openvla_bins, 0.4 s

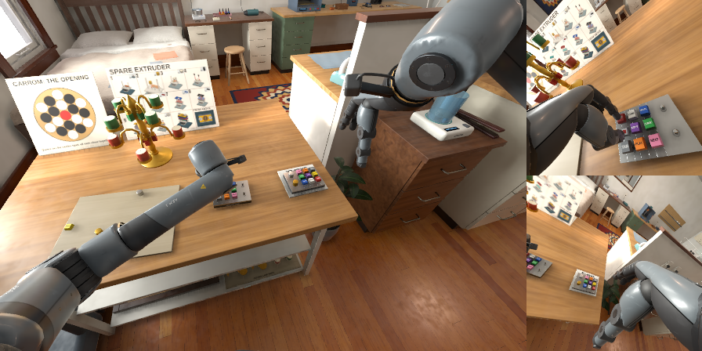R 183 -70 433, 0 70 72, 7 -72 69, 96, tips 17 -13 122, 29 106 123, 6 107 125, -18 107 121. L -160 34 733, 4 74 67, 45 58 -68, 9, tips 17 -29 124, 25 -64 125, 6 -44 74, -13 -40 66. Camera 1405, 0 -69 -72

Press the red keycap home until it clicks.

128 128 128 128 128 128 255 128 128 128 128 128 128 128 128 128 128 128 128 128 138 138 128 128 128 24 128 128 128 128 128 128 128 128 128 128 128 128
